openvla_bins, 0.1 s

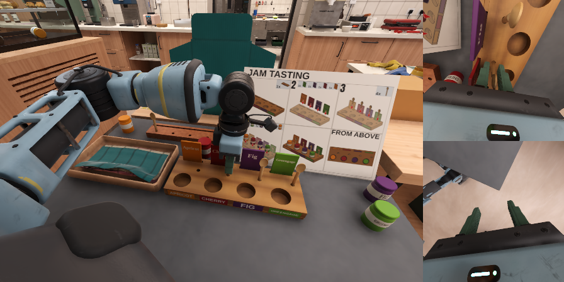R 386 286 45, 1 78 62, 90 -27 33, 60. L 49 68 479, -1 79 61, -20 60 -77, 19. Base. Head 40 38. Camera 417, 0 -79 -62

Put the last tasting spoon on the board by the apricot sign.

128 128 128 128 128 128 139 128 124 125 128 128 128 43 128 128 128 128 128
